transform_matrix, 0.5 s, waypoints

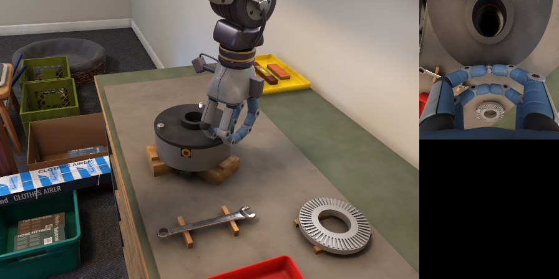R 865 135 104, -1 0 -100, 85 53 -1, 7, tips 18 -11 131, 18 12 132, -18 6 129, -18 -6 129. Base. Camera 617 -377 483, 31 77 -56, 94 -35 4
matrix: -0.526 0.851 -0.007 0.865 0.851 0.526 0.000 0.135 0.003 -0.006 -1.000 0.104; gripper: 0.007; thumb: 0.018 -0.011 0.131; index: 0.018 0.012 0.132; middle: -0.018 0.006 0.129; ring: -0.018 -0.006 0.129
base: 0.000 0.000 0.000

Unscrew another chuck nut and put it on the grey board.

matrix: -1.000 0.022 -0.007 0.874 0.022 1.000 0.001 0.151 0.007 0.001 -1.000 0.104; gripper: 0.000; thumb: 0.018 -0.006 0.128; index: 0.018 0.004 0.128; middle: -0.018 0.001 0.126; ring: -0.018 0.000 0.126
